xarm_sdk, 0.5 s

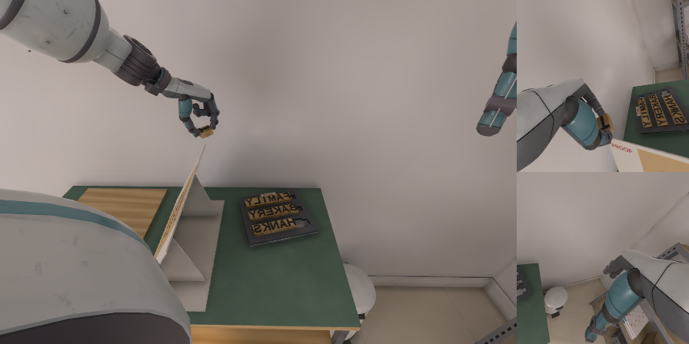R 598 76 1373, 0 0 -100, 100 0 0, 119, tips 21 -14 152, 30 130 154, 6 130 155. L 472 673 1163, 14 2 -99, -99 10 -14, 21, tips 21 -29 153, 23 -84 155, 9 -55 79. Base. Camera 155 65 1492, 53 60 -60, 75 -66 0
right.set_servo_cartesian([597.5, 75.6, 1373.5, 179.9, 0.2, 90.0])
right.set_gripper_position(850)
right.move_thumb(21.3, -13.6, 151.9)
right.move_index(29.9, 129.6, 153.6)
right.move_middle(5.7, 130.3, 154.5)
left.set_servo_cartesian([471.7, 672.9, 1162.7, -172.0, 1.8, -95.3])
left.set_gripper_position(147)
left.move_thumb(21.3, -28.7, 153.0)
left.move_index(22.6, -84.0, 155.0)
left.move_middle(9.0, -55.4, 78.6)
base.move(0.0, 0.0, 0.0)

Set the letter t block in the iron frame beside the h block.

right.set_servo_cartesian([596.9, 75.9, 1373.6, 179.9, 0.2, 90.0])
right.move_thumb(21.2, -13.5, 151.9)
right.move_middle(5.7, 130.2, 154.5)
left.set_servo_cartesian([516.7, 563.6, 1086.0, -174.7, 3.9, -132.8])
left.set_gripper_position(44)
left.move_thumb(22.3, -38.5, 151.1)
left.move_index(23.6, -74.0, 153.0)
left.move_middle(9.1, -55.2, 78.8)
